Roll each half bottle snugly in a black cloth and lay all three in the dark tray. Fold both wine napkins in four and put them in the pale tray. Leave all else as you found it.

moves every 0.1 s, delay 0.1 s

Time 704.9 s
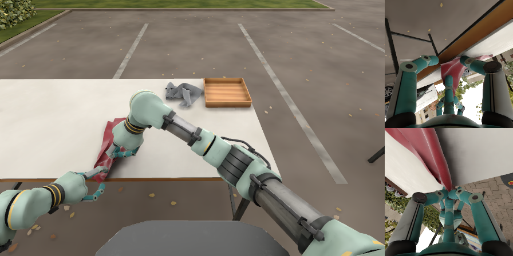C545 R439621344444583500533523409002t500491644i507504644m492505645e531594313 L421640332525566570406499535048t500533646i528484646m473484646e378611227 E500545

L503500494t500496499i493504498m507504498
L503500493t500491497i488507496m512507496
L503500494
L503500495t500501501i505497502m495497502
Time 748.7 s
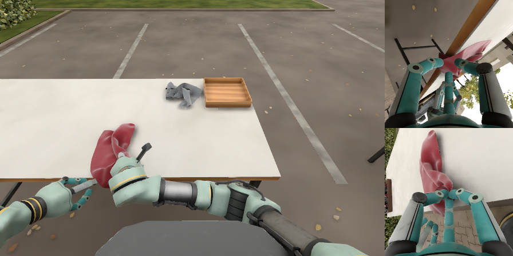C545 R446633341463565566537576446002t500491644i507504644m492506645e535615299 L416637323526565572417476551027t500521647i518489647m481489647e367592220 E500545

R506497512497500500500
R505498511497500500500
R505498509
R504498507498500500500
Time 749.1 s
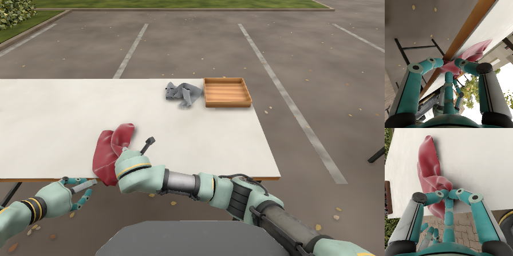C545 R447632346463568564538573443002t500491644i507504644m492506645e536612302 L416637323526565572417476551027t500521647i518489647m481489647e367592220 E500545

R504499505
hold
hold
hold
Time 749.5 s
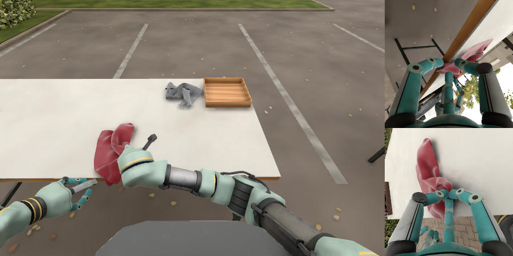C545 R448632347463569563538573442002t500491644i507504644m492506645e537612302 L416637323526565572417476551027t500521647i518489647m481489647e367592220 E500545

R501498499498499501500 L501498499500501500500t500504500i503498500m497498500
R501498499496499502500 L502499500t500512500i511494500m489494500
R501498500494499503500 L503500500501502501500t500512500i511494500m489494500
R501498500493498504500 L504500500502502501500t500509500
R501498500490498505500 L506501500502503501500e503505501
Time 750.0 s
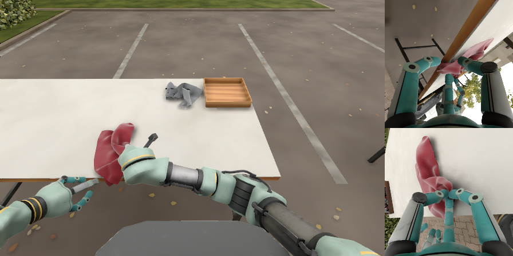C545 R448632347461571559537570439002t500491644i507504644m492506645e538611303 L417637323527564572418475552048t500532647i527484647m472484647e367592220 E500545

R501497499488497506500e506498503 L508501501502504500500e504508501
R502497500487497507500 L510501502502504501500e505510502
R502498500487497507500 L510501502502504501500e505511502
R502498500487497507500 L511501502502504501500
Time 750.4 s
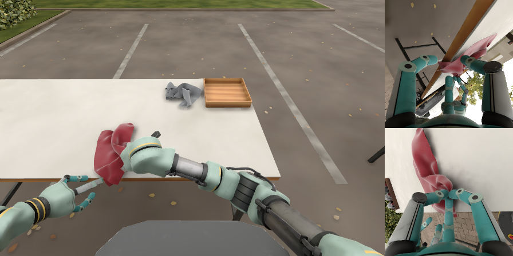C545 R448633347453576546534563430002t500491644i506504644m492505645e541610304 L419638324529563572421473555053t500535647i530483647m470483647e368595220 E500545

R501498499487497507500 L511502502502504500500
R501498499487497507500 L512502502502504501500
R501498500487497507500 L513502502502504501500
R501499500487497507500 L514502503502503501500
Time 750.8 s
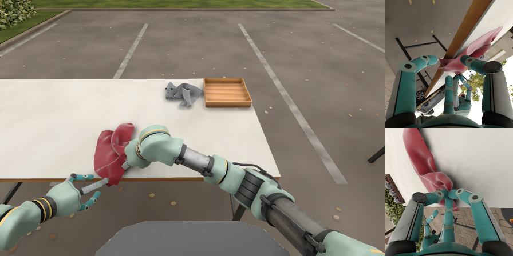C545 R448632347445578532531554422002t500491644i506504644m492505645e543609306 L423639325532561572424471559053t500535647i530483647m470483647e370598222 E500545

R500499499488497507500 L515502503
R500499499489497506500 L518501503501501500500
R500498499490498505500 L521501503
R500498499490498505500 L521501504
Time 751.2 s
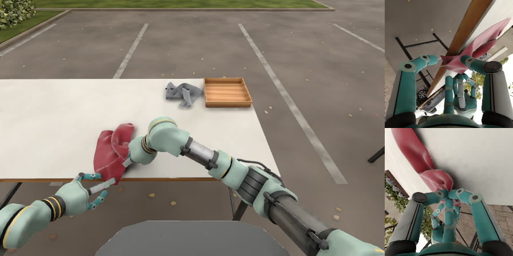C545 R447633346438577518530544416002t500491644i506504644m492505645e544608307 L429640327534560572426470560053t500535647i530483647m470483647e373604224 E500545

R500498499490498505500 L519501505e509515514
R500499499492498504500 L515500507e506511515
R500498499495499503500 L511499510e505508516
L507498512e505507516
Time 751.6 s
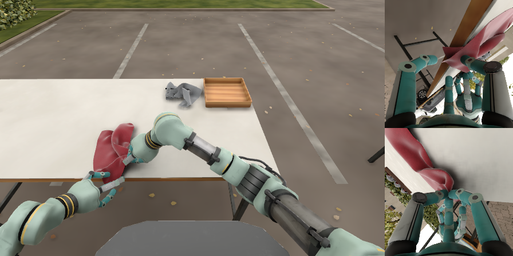C545 R447632346434575508530536412002t500491644i506504644m492505645e544608307 L435641329534560572426470560053t500535647i530483647m470483647e376609229 E500545

L504498512
L502498510
L502498508
hold
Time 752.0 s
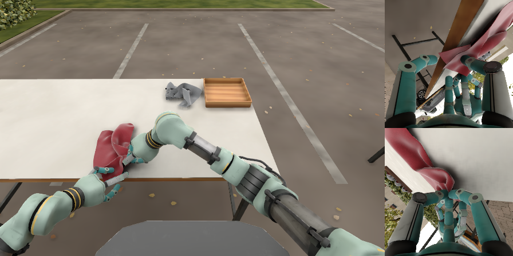C545 R446632346433574507530535411002t500491644i506504644m492505645e544608307 L436641333534560572426470560053t500535647i530483647m470483647e377611233 E500545

L501498501
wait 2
L500500499
hold
L500501498
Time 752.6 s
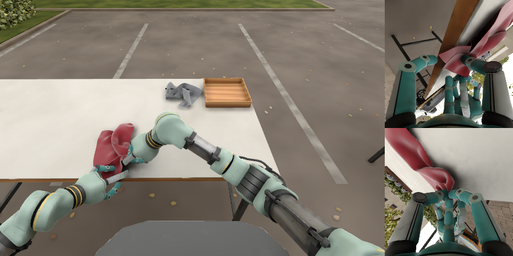C545 R447632346433574507530535411002t500491644i506504644m492505645e544608307 L436641334534560572426470560053t500535647i530483647m470483647e377611233 E500545

L500501498
L499501498
L497500498
L496499497
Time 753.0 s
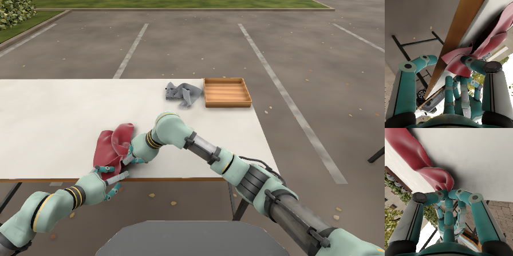C545 R447632346433574507530535411002t500491644i506504644m492505645e544608307 L436642334534560572426470560053t500535647i530483647m470483647e377611233 E500545

L495498497
L494498497
L494499497
L495499497
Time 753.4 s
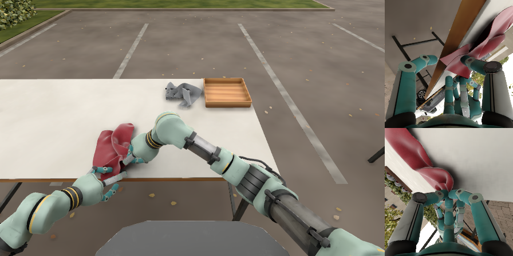C545 R447632346433574507530535411002t500491644i506504644m492505645e544608307 L433642333534560572426470560053t500535647i530483647m470483647e376609231 E500545

L495498497
L495498497
L495499497
L496499497
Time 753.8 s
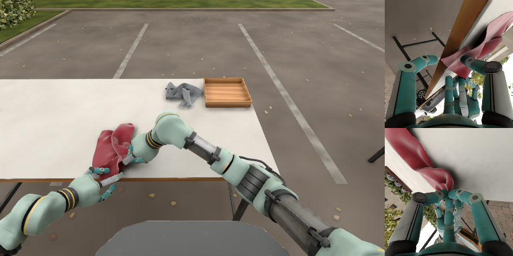C545 R447632346433574507530535411002t500491644i506504644m492505645e544608307 L431642333534560572426470560053t500535647i530483647m470483647e375607230 E500545

L497498498
L498498498
L498499498
hold
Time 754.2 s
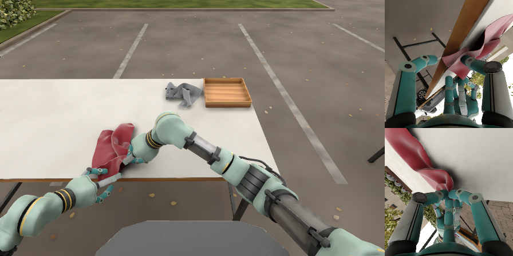C545 R447632346433574507530535411002t500491644i506504644m492505645e544608307 L430642332534560572426470560053t500535647i530483647m470483647e374606229 E500545

hold
L501498499
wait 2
L501498498
L502497497
L502496496
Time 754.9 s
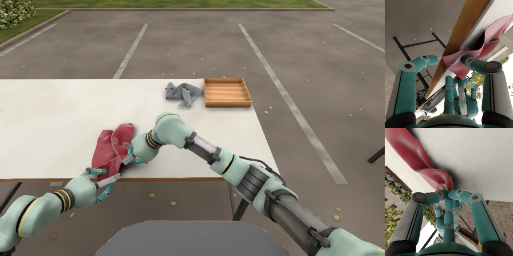C545 R447632346433574507530535411002t500491644i506504644m492505645e544608307 L430642332534560572426470560053t500535647i530483647m470483647e374606228 E500545

L503495496
L504494496
L504493496
L505493497
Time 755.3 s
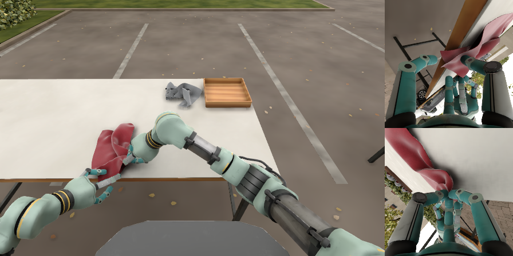C545 R447632346433574507530535411002t500491644i506504644m492505645e544608307 L430641331534560572426470560053t500535647i530483647m470483647e374606228 E500545

L506493499
L506493500
L506495500
L505496500
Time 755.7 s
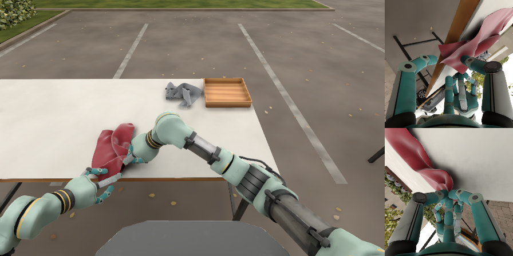C545 R447632346433574507530535411002t500491644i506504644m492505645e544608307 L432639330534560572426470560053t500535647i530483647m470483647e374606229 E500545

L504497500
L503497500
hold
hold
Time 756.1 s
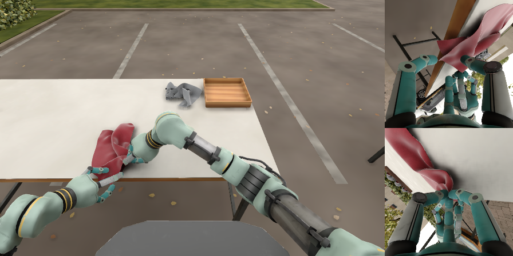C545 R447632346433574507530535411002t500491644i506504644m492505645e544608307 L433638331534560572426470560053t500535647i530483647m470483647e374607230 E500545

hold
L501500500
L500501501
L500502502
L500502503
